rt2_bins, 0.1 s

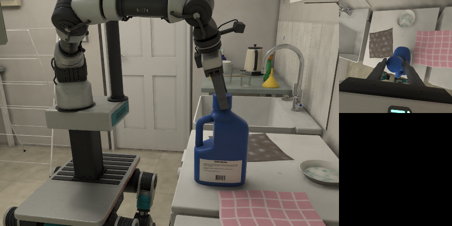R 222 584 280, -35 25 -90, 94 6 -35, 64. Camera 1060 571 504, -94 -17 -31, -17 99 -2

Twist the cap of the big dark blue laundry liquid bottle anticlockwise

0 128 128 128 128 128 128 171
